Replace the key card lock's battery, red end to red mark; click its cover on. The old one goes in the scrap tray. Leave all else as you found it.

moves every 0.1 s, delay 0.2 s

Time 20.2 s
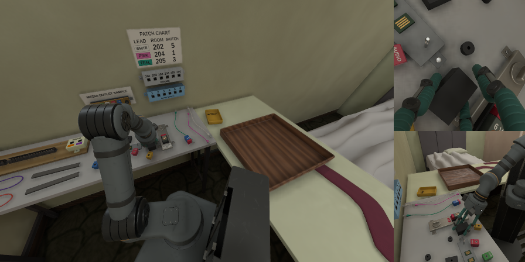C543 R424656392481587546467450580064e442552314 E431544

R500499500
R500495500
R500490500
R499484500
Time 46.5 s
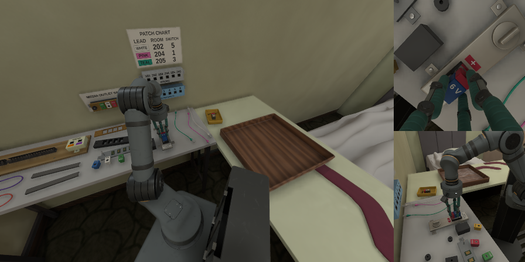C543 R445647400500600500462500593034e449555344 E431544

hold
R500503500
R500507500
R500509500
R500509500
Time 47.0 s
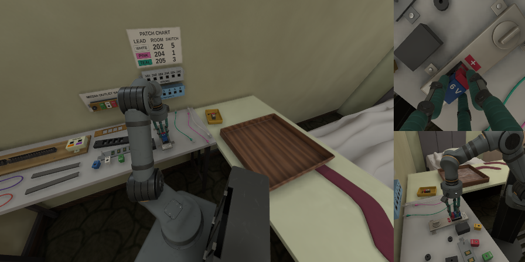C543 R445647400500600500462500593034e449555344 E431544

R500509500
R500509500
R499511500
R499512500
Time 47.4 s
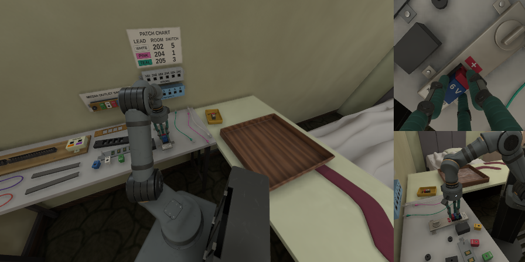C543 R445651401500600500462500593034e449556345 E431544

R499513500
hold
R499513500500500499500
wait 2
R499508500
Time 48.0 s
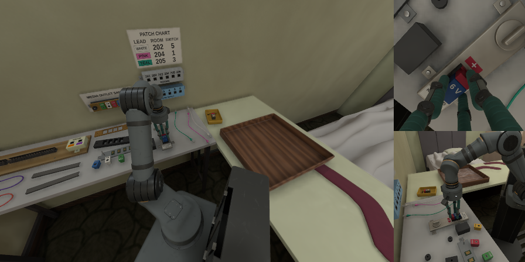C543 R444651401499600500462500593034e449556347 E431544

R499504500
R499502500
R499500500
hold
hold
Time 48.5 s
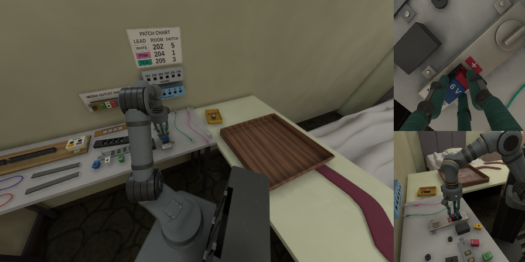C543 R445651401500600500462500593034e449556346 E431544

R500500500500500500518
hold
hold
hold
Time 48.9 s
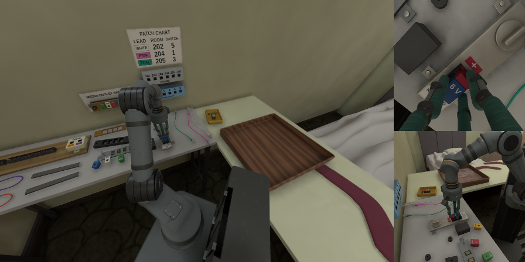C543 R445651401500600500462500593036e449556345 E431544

R500500500
hold
R500499500
R500495500
R500490500
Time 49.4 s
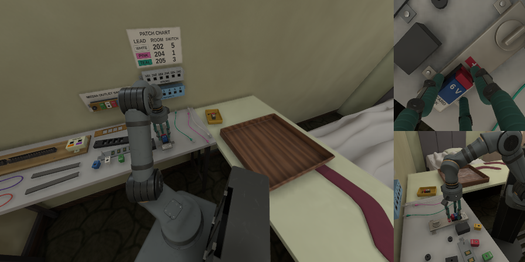C543 R445651401500600500462500593052e449556345 E431544

R500485500
R499483499500500500521
R494487494505500502500
R487494488510500505500
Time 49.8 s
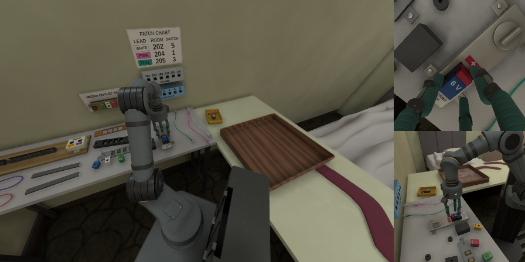C543 R445647400500600500462500593052e449555344 E431544

R482496482514500506500
R480496481515500506500
R480496482515500507500
R480497483515500507500
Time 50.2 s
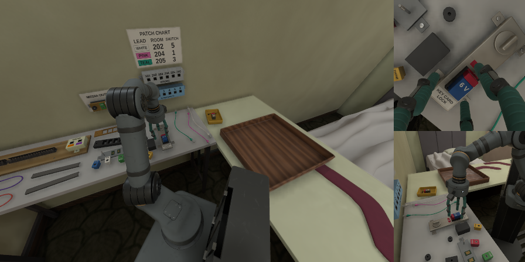C543 R440643396494599513463485592071e448549331 E431544

R481496483515500506500
R482496484514500506500
R486497487511500504500
R492498492507500503500
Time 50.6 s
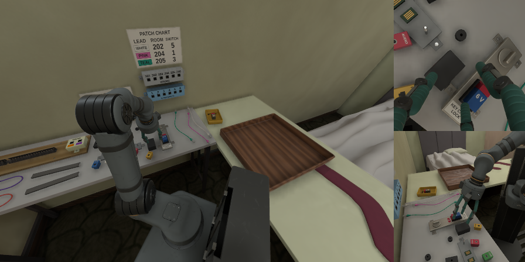C543 R431642388485592536466461585073e446544311 E431544

hold
R499500500501500500500
hold
hold
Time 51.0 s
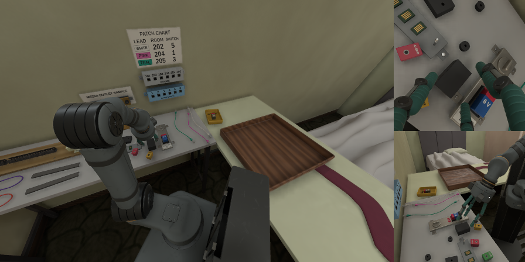C543 R427640385480586547468449580073e446543302 E431544

R498513506
R495525513499500500500
R494530516
R495527514e493514524
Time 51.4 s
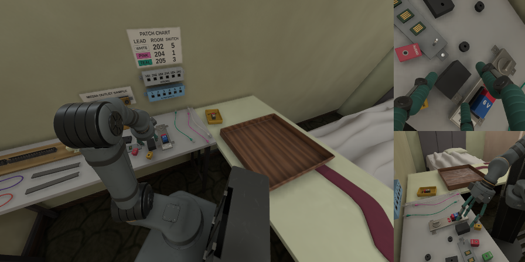C543 R427641385481586547468449580073e445543304 E431544

R496519509e494513516
R497512505
R499506505
hold
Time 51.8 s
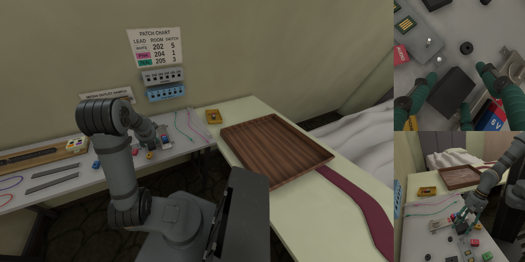C543 R425654391481587546468450581073e443548315 E431544

hold
hold
hold
R500500500500500500460
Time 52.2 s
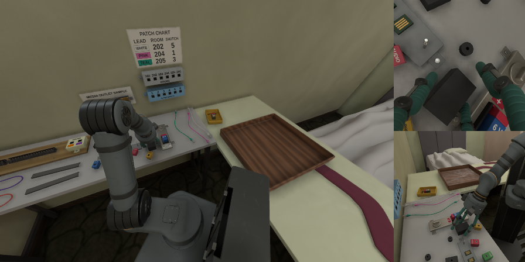C543 R424656392481587546468450580073e443550317 E431544

R500500500500500500460
R500500500500500500460
R499500500500500500460
R500500500500500500460
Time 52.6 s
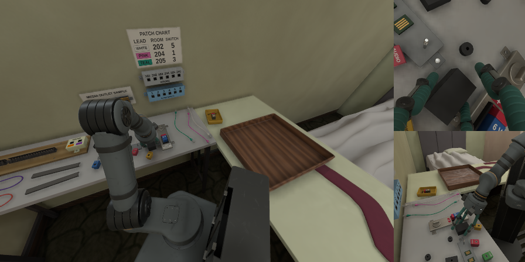C543 R424655392481587546468450580066e443550316 E431544

R500500500500500500460
R500500500500500500460
R500500500500500500460
hold
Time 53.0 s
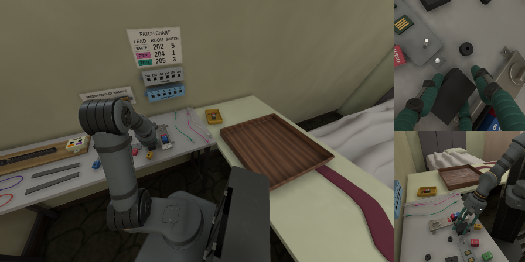C543 R424656392481587546468450580053e443550316 E431544

hold
hold
hold
hold
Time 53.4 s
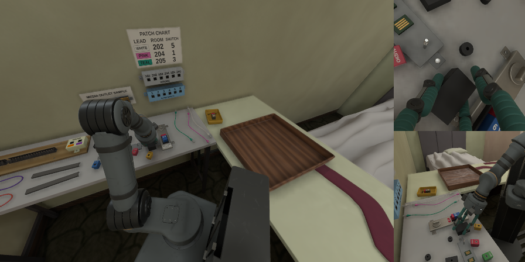C543 R424656392481587546468450580053e443550316 E431544

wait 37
R500499500
R499495500
R500490500
R501485500
R500481500
R500480500
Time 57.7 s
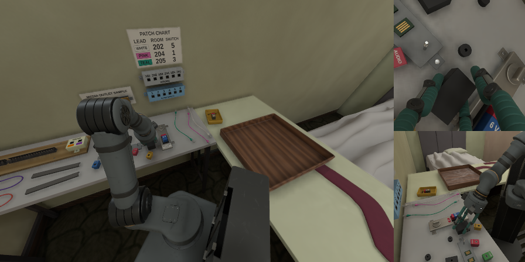C543 R424653392481586546468450580053e443548316 E431544

R502480502
R514483508
R528488514
R536494519
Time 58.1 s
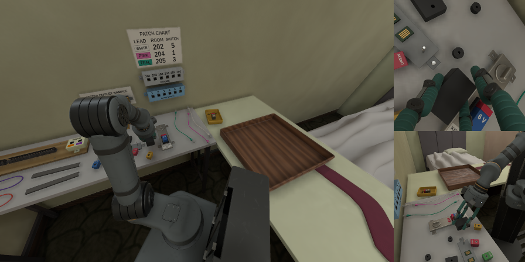C543 R425645392481587546468450580053e444545311 E431544

R538498520
R530501516
R521501511
R511501505
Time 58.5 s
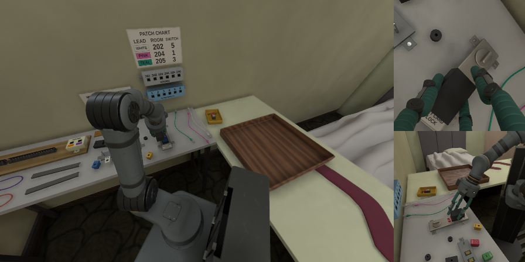C543 R440642400480587546468450580053e450545316 E431544

hold
hold
hold
hold
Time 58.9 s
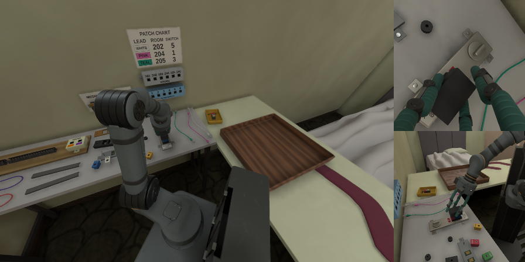C543 R444642402481587546468450580053e452545319 E431544

hold
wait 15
R500506500
R501511499500500499500
R501515499
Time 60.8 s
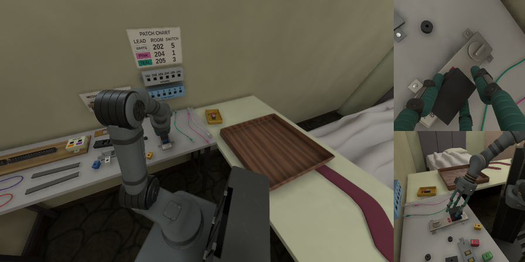C543 R444642402481587546468450580053e452545319 E431544

R500517499
R500515500
R500511500
R500509500
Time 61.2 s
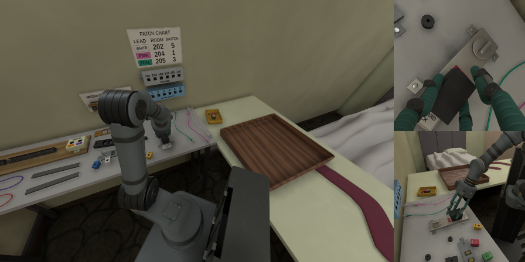C543 R444647402481587546467450580053e452547322 E431544

R500509501
R500509501
R499511502
R499512502
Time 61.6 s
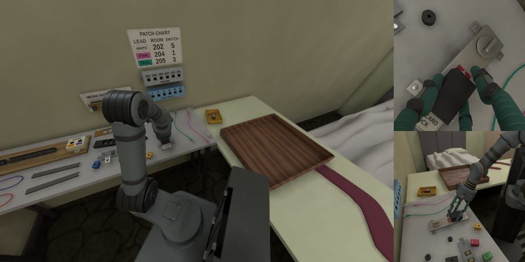C543 R444652402481587546468450580053e452548325 E431544

hold
hold
hold
R499508502
R499504501
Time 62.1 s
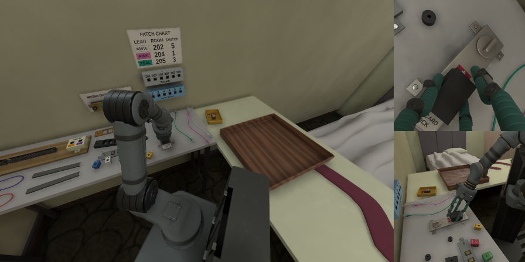C543 R444652403481586546468450580053e452548326 E431544

R500501501
R500499500
hold
hold
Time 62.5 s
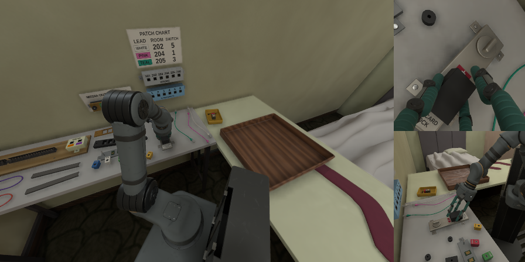C543 R444651402481587546468450580053e452548324 E431544

hold
hold
hold
hold
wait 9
